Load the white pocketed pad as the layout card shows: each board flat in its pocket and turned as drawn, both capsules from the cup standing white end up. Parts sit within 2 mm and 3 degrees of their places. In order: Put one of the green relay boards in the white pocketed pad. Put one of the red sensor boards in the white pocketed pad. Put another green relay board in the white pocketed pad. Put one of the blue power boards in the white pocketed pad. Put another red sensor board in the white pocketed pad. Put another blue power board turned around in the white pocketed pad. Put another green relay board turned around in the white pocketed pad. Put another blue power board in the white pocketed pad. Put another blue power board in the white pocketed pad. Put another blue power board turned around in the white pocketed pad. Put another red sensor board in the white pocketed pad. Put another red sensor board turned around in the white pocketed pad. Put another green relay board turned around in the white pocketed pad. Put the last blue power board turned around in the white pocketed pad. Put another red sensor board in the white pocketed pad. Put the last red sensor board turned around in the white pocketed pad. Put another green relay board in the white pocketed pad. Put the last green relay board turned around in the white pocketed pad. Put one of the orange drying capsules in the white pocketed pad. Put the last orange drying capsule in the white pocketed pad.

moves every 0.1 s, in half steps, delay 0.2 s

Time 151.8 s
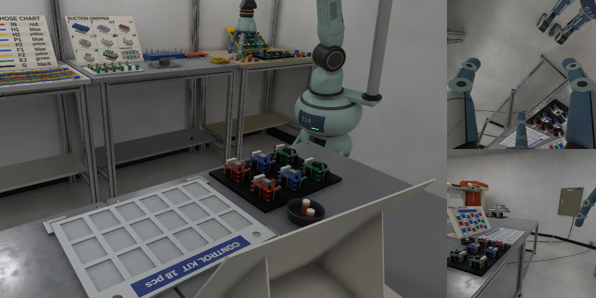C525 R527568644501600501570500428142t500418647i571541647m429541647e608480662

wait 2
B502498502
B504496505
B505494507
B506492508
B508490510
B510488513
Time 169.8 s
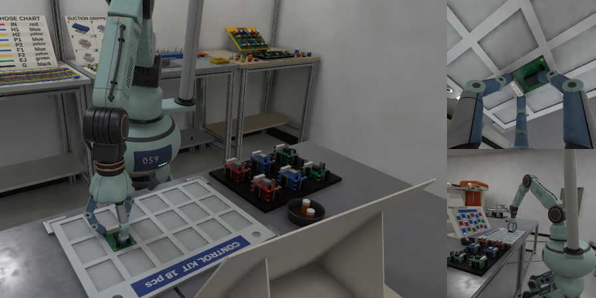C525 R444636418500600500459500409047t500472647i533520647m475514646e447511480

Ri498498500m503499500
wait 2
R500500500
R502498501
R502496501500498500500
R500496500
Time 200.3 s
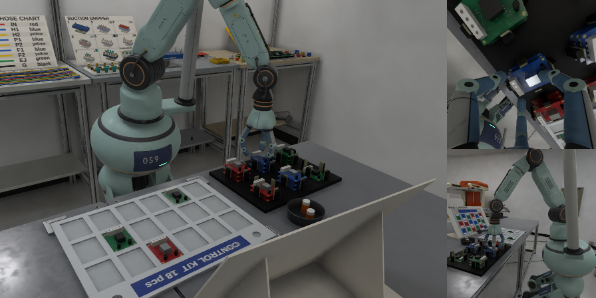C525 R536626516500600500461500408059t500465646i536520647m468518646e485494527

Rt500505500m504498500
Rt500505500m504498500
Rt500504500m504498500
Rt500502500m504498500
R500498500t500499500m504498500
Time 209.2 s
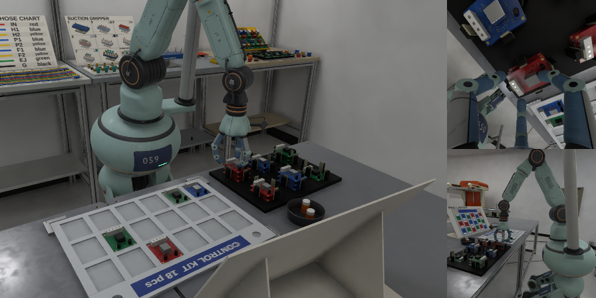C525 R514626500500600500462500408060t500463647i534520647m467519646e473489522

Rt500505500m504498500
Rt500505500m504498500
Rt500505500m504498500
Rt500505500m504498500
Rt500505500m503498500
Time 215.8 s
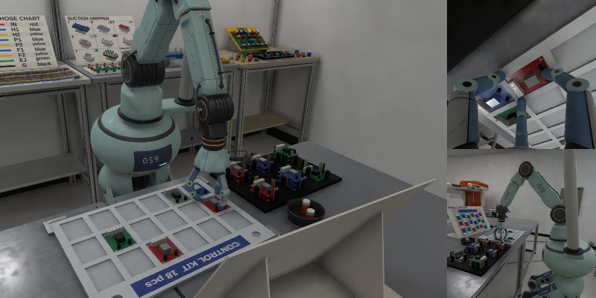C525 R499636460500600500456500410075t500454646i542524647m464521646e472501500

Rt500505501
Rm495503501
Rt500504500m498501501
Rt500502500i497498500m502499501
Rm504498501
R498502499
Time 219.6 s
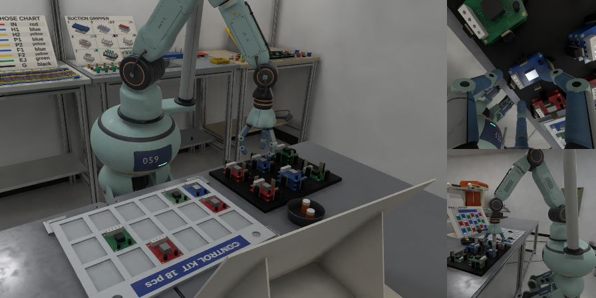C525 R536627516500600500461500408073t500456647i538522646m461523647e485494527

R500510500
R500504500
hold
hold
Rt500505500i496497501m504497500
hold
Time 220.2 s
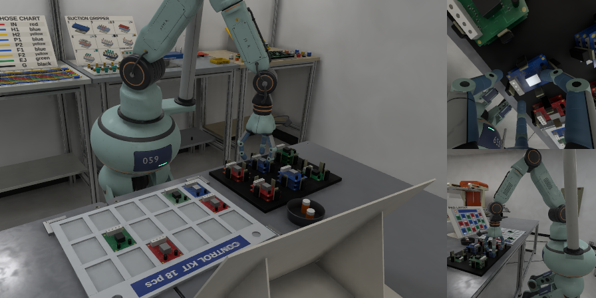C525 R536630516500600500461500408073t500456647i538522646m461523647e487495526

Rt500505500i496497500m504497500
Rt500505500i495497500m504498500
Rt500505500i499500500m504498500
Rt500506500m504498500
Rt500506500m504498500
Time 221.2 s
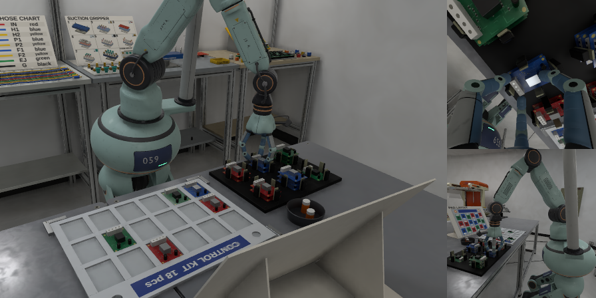C525 R536630517500600500461500408051t500472647i535521647m473516647e487495526

Rm505498500
R500498500t500505499i496497499m503499499
R500484500m502499499
R500464500
R500454500t500503499m502498499
R500460500
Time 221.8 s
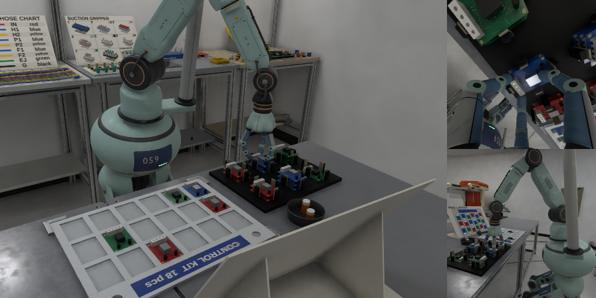C525 R536625516500600500461500408049t500473647i535520647m475515647e484493527

R500476500i497498499
R500490500
hold
hold
R497500495500494500500
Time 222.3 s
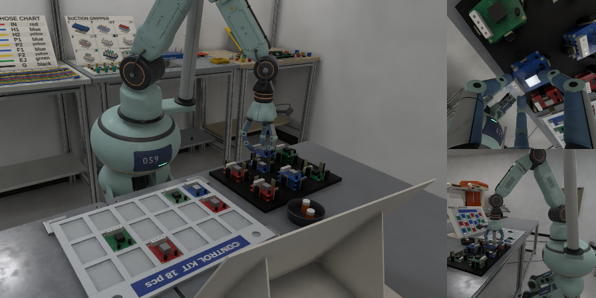C525 R536620517500600500461500408048t500473647i535520646m474515647e481491528

R492498485500484500500i497499500m503497499
R474496464500462500500
R457494443498440499500
R442494422498422499500
R433498409499412502500
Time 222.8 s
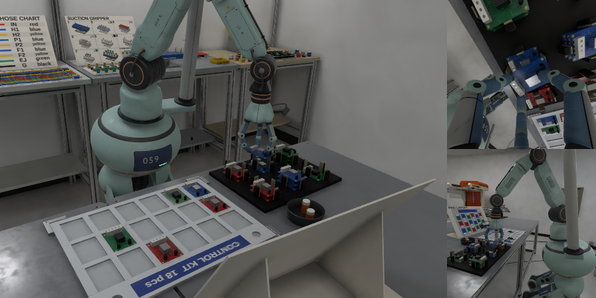C525 R529619507500600500496500400048t500473647i534520647m474515647e477489526

R430500405499408502500
R429500402498408501500
R428500400498406501500
R428500400498404501500
R427500402498406501500
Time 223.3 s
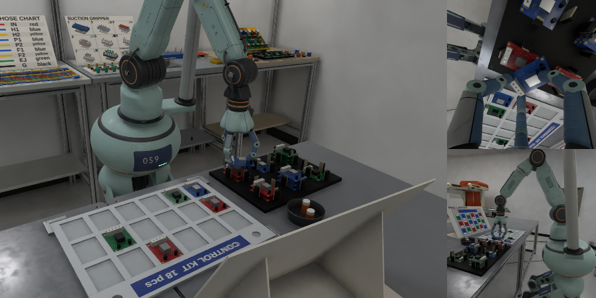C525 R511619483500600501568500427048t500473647i534520647m474514647e469489519

R427500402498406501500
R427500402498406501500
R428500400498406501500
R428500400498406501500
R430500400498406501500
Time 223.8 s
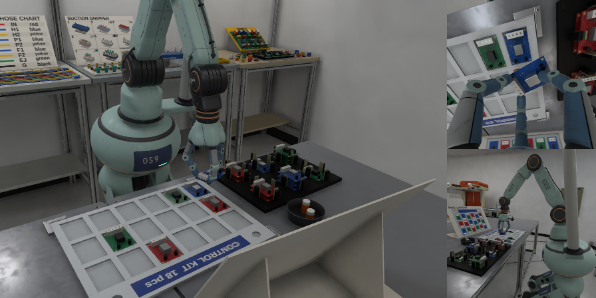C525 R490619456501600501600499508048t500473647i534520647m474514647e463492508

R430500400498406501500
R429500402498410501500
R430504407498418501500
R440512415498432501500
R457530437498458501500
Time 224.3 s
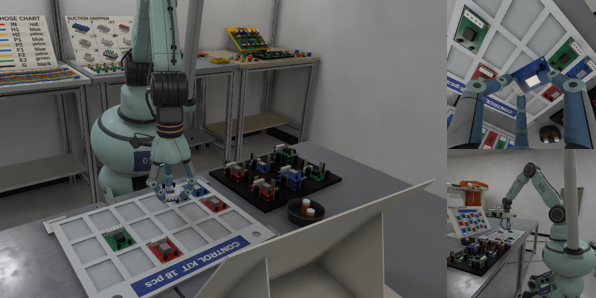C525 R471619430501600501560499580048t500473647i534520647m474514647e457499495

R473546462498480501500
R488552482
R495548495
R501530498
R500514500
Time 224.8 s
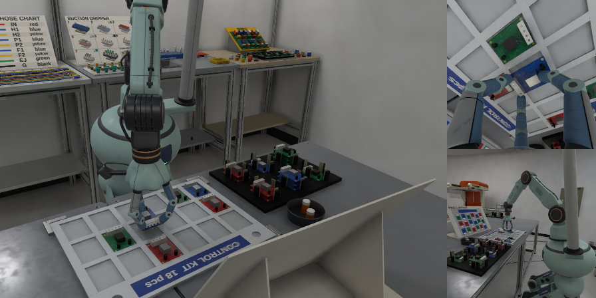C525 R464630421500600501542499591048t500473647i534520647m474514647e455508484

hold
R500500500
hold
hold
R499502502500498500500
R499504504
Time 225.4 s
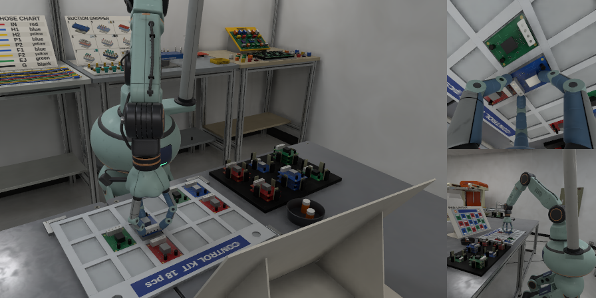C525 R464632420500600500542500591048t500473647i534520647m474514647e455509484

R499508502500498500500
R499514502
R499516502500498500500t500502499m504498498
R500514500
R500508500
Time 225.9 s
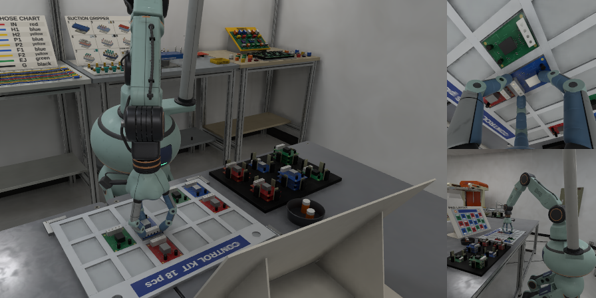C525 R463635421500600500540500592048t500473647i534520647m474514647e455510483

R500504500
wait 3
Rt500501500i499500500m502499500
Rt500500499i499500500m500499500
Rt500498500i502501500m498501500
Rt500496500i504502500m496502500
Rt500485500i510505500m490506500
Rt500484500m489507500
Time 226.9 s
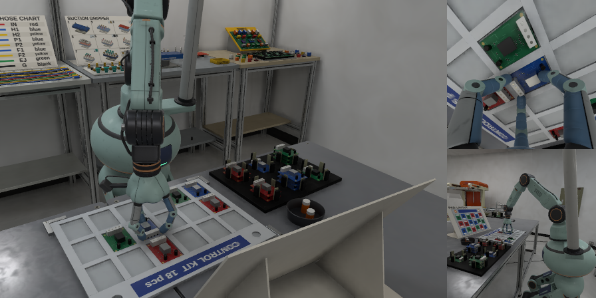C525 R463636421500600500540500592051t500471646i535521647m473515647e456511482

Rt500489500i503502500m489507500
Ri497498500
R500498500m498501500
R500494500i497498500
R501480502m501499500
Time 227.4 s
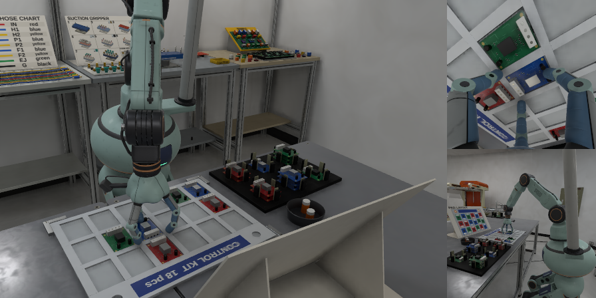C525 R463636421500600500540500592076t500456647i541524647m460523647e456511482

R505458505500498500500
R517440515500494500500
R538432529500488500500
R560446545500482500500
R579466561500476500500
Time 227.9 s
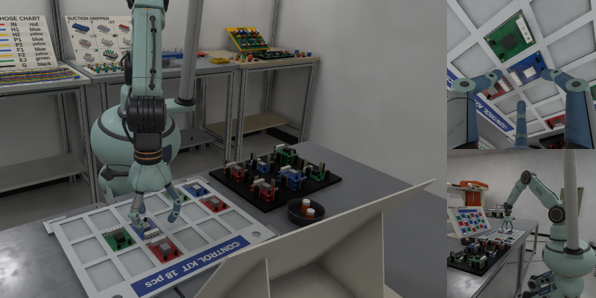C525 R466626423500600500537500593074t500456647i539523647m461522647e456503490

R591484570502474501500
R594496573502474501500
R596500574500474500500
R598500574501474498500
R596500576502474499500
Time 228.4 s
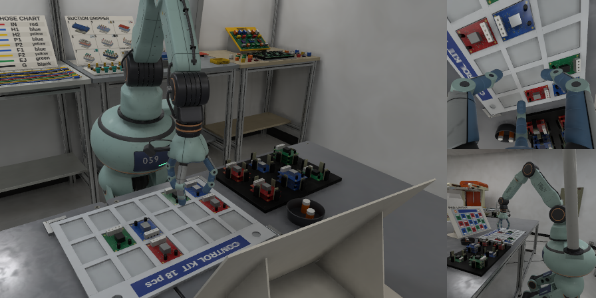C525 R490619441499600500515501599074t500456647i539523647m461522647e465497501

R598500576502472499500
R596500574501474498500
R598500576501474498500
R598500576502472499500
R598500574502472501500
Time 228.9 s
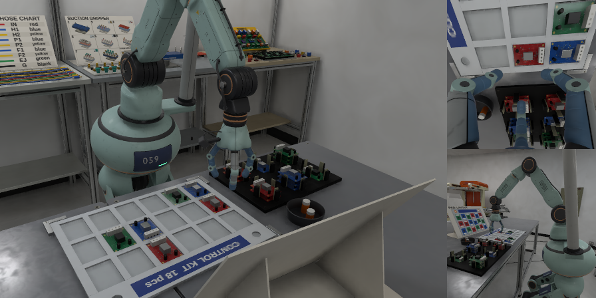C525 R519619463500600499487501599074t500456647i539523647m461522647e475496509

R596500574500474500500
R596500574501474498500
R594500573502474499500
R596500574501474498500
R598500576501474498500
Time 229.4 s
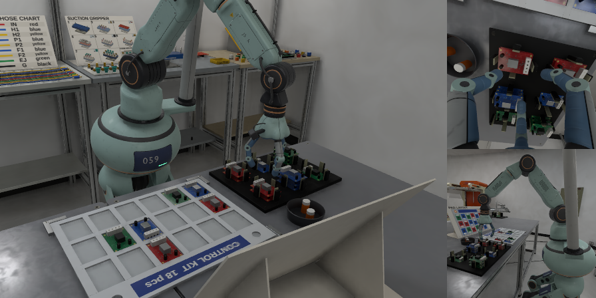C525 R544619481499600500464500593074t500456647i539523647m461522647e487500515

R598500576501474498500
R591502570501476498500
R582504564502480499500
R563504550502486499500
R541506532
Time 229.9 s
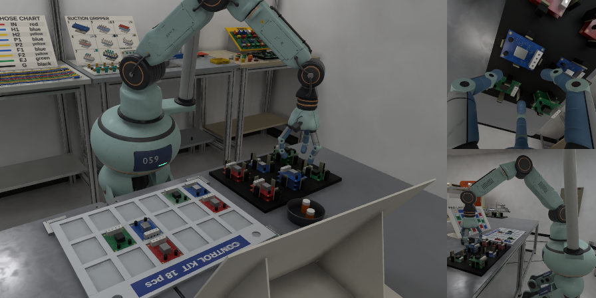C525 R572619502499600500442500581074t500456647i539523647m461522647e502509523

R521506516
R507504504
hold
hold
hold
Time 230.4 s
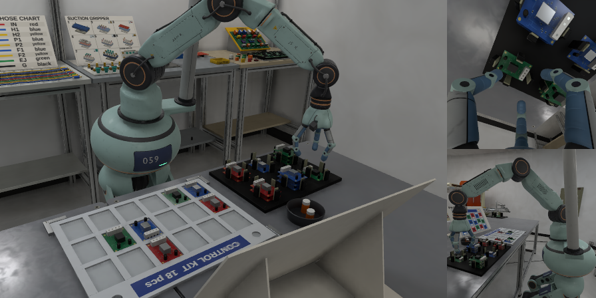C525 R578620507500600500440500580074t500456647i539523647m461522647e505512524

R500502500
R498506501
R498514501
R500522500
R500532500
R500540500
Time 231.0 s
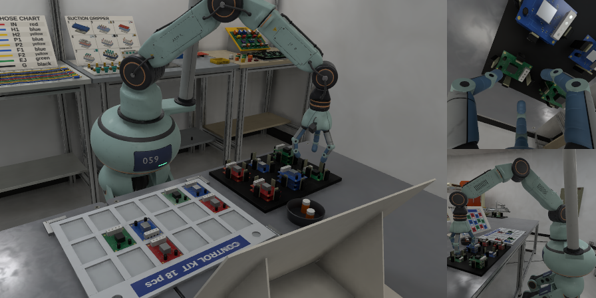C525 R578623507500600500440500580074t500456647i539523647m461522647e506513524

R500542500
R500536500
R500526500
R500514500
R500506500
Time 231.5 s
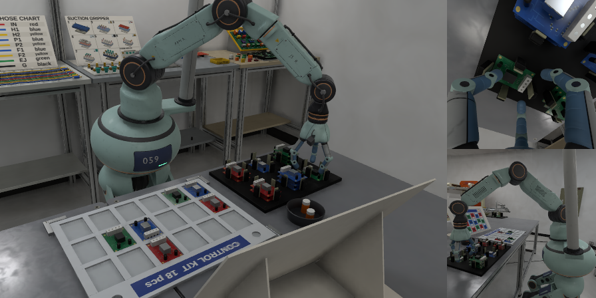C525 R578633507500600500440500580074t500456647i539523647m461522647e509518523

hold
R500502500
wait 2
Rt500505500i495497500m504498500
hold
Rt500505500i495497500m504498500
Rt500501500i495497500m504498500
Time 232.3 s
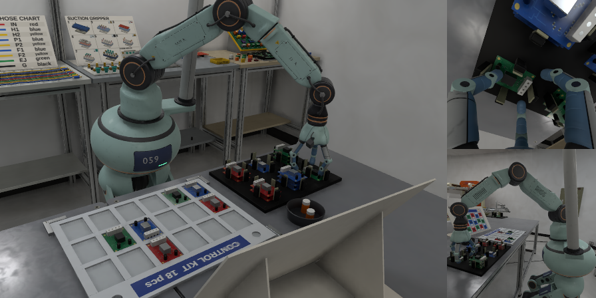C525 R578634507500600500440500580069t500458647i537521647m463521647e509519523

Ri495497500m504498500
Ri495497500m504497500
Ri495497500m504497500
Ri495497500m505497500
Ri495497500m505498500
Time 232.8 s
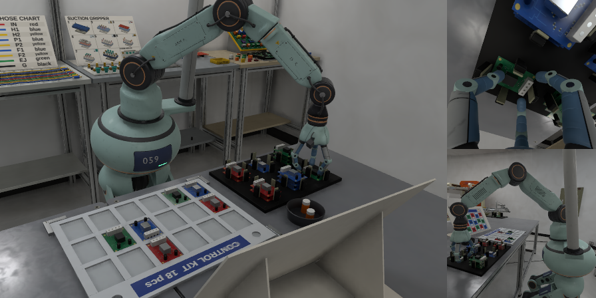C525 R578634507500600500440500580057t500459647i529517647m469518647e509519523

Ri495497500m505498500
Ri495497500m505498500
Ri495497500m504497500
Rt500502500i497499499m501499500
R500498500t500504499i496498498m503499499
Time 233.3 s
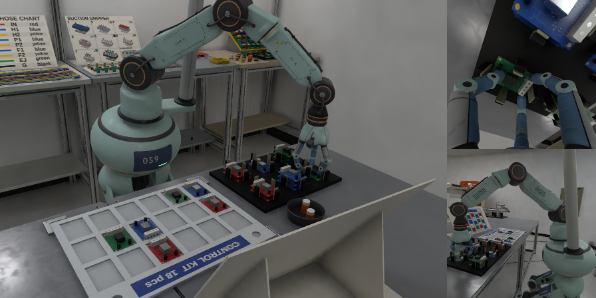C525 R578634507500600500440500580049t500459647i524514648m474515647e509519523

R500492500
R500472500t500503499
R500454500m503498499
R498444499
R498446499
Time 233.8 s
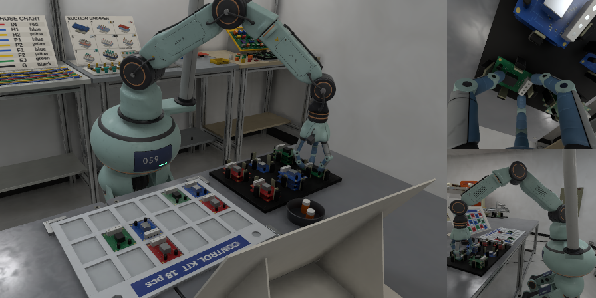C525 R578627507500600500440500580049t500460647i523514647m474515647e507516524

R500464500
R502484501499498502500
hold
R500500500500500500500
hold
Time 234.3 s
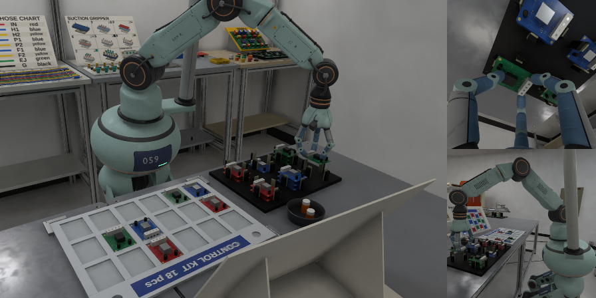C525 R578620507500600500439500579049t500460646i523514647m474514647e505512525

hold
R495500495500506500500
R489498487500514500500
R471496469500534500500
R452496448500556500500
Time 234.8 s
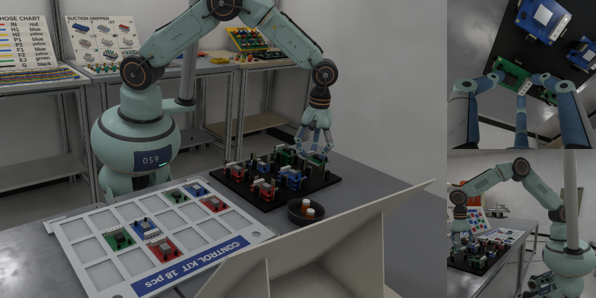C525 R576620505500600500446500584049t500460646i523514647m474514647e504511524

R436496429500574500500i497497499m504499499
R423496415500586500500
R418498412500588500500
R419500410500588500500
R417500407501590502500
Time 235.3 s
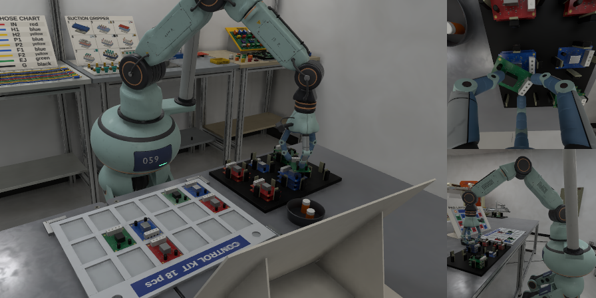C525 R559619487501600500510500600048t500460646i524513647m475515647e494505516

R419500410501588502500
R419500410499588502500
R419498410500588500500
R419500410500588500500
R419500410499588502500
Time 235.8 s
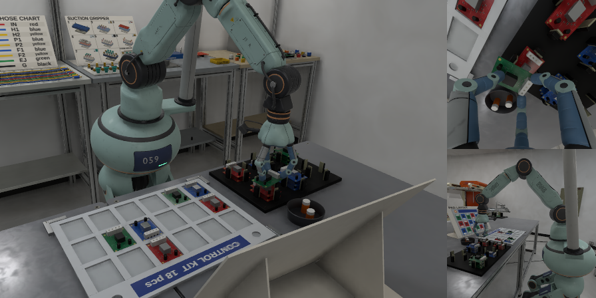C525 R535619462501600501582499558048t500460646i524513647m475515647e483502507

R419500410499588502500i496499499m503498498
R418500412499586502500
R419500410500588500500
R419500408498588499500
R419500410499586502500
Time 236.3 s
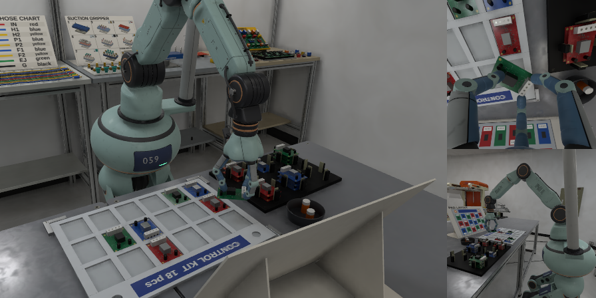C525 R512619437501600501597500477048t500460646i523513647m474515646e474505496

R423502415499578502500
R432514428500560500500
R445526442498542499500
R468542464498520501500
R486554482498506501500
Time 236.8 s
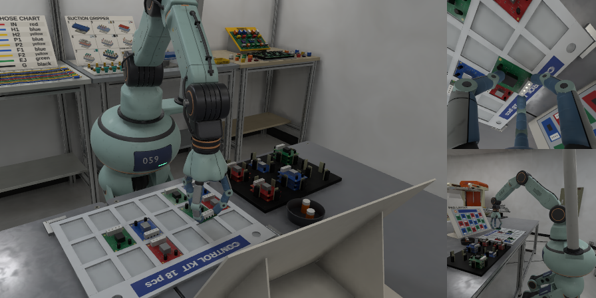C525 R493622416500600501563500423048t500460646i523513647m474515646e467512485

R498546493
R500530500500500500500
R500514500
R500504500
hold
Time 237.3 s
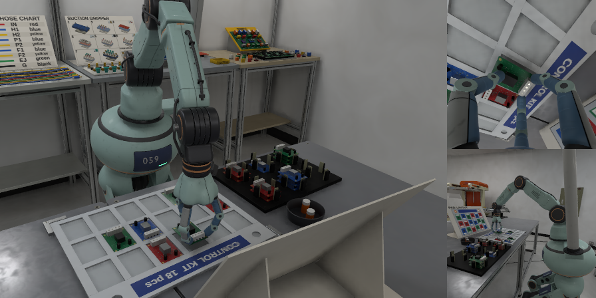C525 R491632414500600500561500421048t500460646i523513647m474515646e467518481

hold
R502502501
R502506501
R500510500
R500514500500502500500
R501516498
R502514499
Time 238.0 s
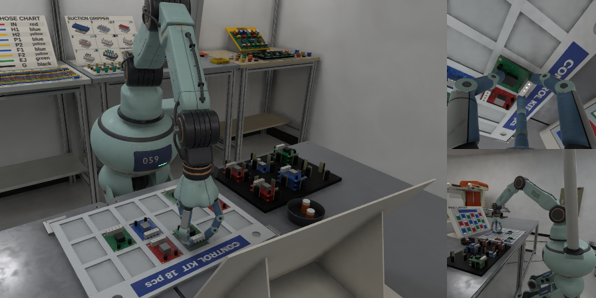C525 R491634414500600500561500421048t500460646i523513647m474515646e467519480

R500508500
hold
hold
hold
Rt500501500i498499499m502499500
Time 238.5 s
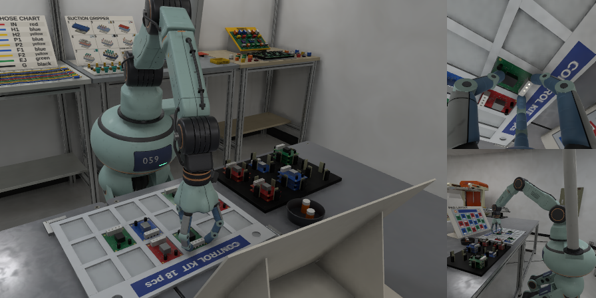C525 R491636414500600500560500420049t500460647i524514647m474515646e468520479

Rt500501500i499500500m501500500
Rt500498500i502501500m498501500
Rt500495500i504502500m496502500
Rt500490500i514508500m488507500
Rt500493500i517510499
Rt500499500
Rt500504500
Ri501500500
R500494500i498499500
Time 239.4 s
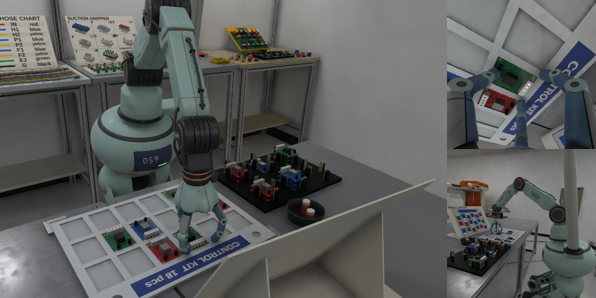C525 R491636414500600500560500420075t500452647i540523646m462522646e468520479

R501478502500498500500
R505456505
R514440516500492500500
R529434537500482500500
R548444559500474500500
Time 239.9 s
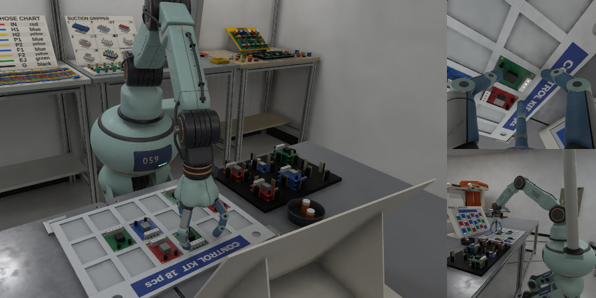C525 R492629415500600500562500421073t500455647i539523646m462522646e467515483

R564466577502468501500
R574484588502464501500
R575496591500464500500
R578500596500462500500
R578500596502462501500
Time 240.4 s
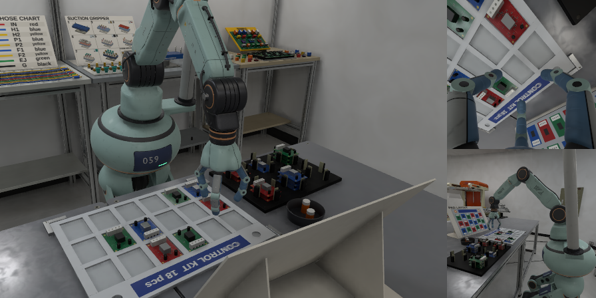C525 R508619433500600500581500442073t500455647i539522646m462522646e473504496

R578500594502462501500
R578500594500462500500
R578500596501462498500
R576500593502464499500
R580500594502464501500
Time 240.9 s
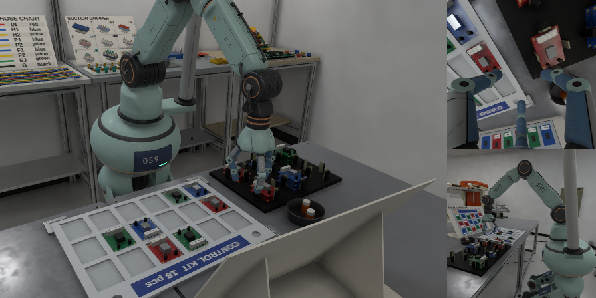C525 R530619459499600499597500475073t500455647i539522646m462522646e481501507

R579500592502464501500
R574502588502466499500
R562506577501476498500
R547506556501484498500
R527506532
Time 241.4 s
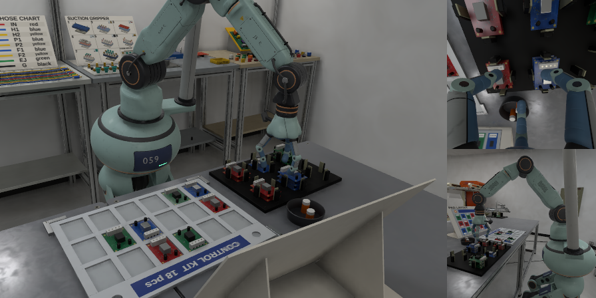C525 R552619486500600499600501509073t500455647i539522646m462522646e491503516

R511504513
R503502505
hold
hold
hold
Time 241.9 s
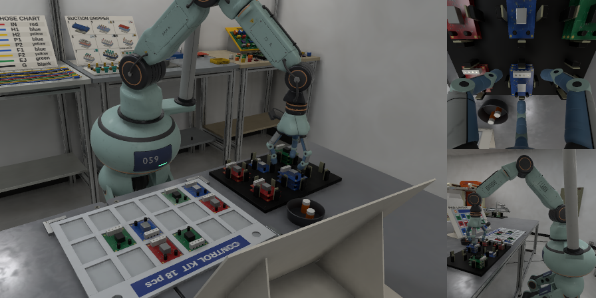C525 R556620490500600500599500512073t500455647i539522646m462522646e493504518

R500504500500498500500
R501508502
R501516502
R499522502
R498522501
R500518500
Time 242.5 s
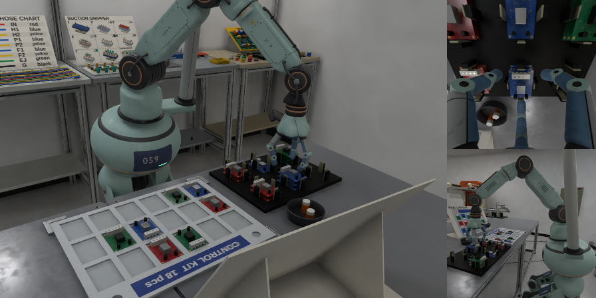C525 R556623491500600500599500513073t500455647i539522646m462522646e494505517

R500512500
R500506500
hold
hold
Rt500505500i496498500m504498500
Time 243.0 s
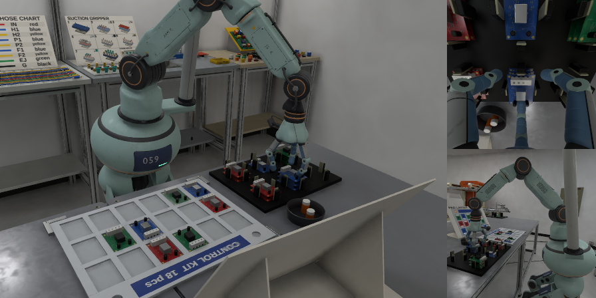C525 R556626491500600500599500513073t500455647i539522646m462522646e495506516

hold
Rt500505500i496498500m504498500
Rt500505500i496498500m504498500
Rt500505500i496498500m504497500
Rt500505500i496498500m499500500
Rt500505500i496498500m499500500
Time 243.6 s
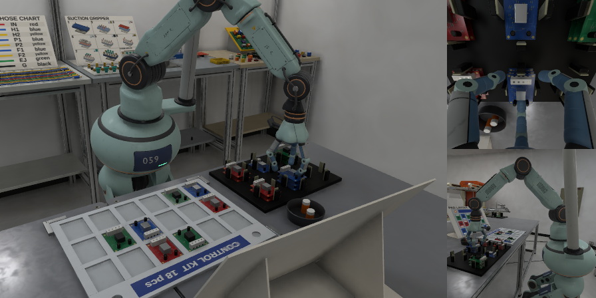C525 R556626491500600500599500513062t500462647i534520646m465520647e495506516

Rt500505500i496498500
Rt500505500i496498500
Rt500505500i497498500
Rt500505500i497497500
Rt500505500i497498500
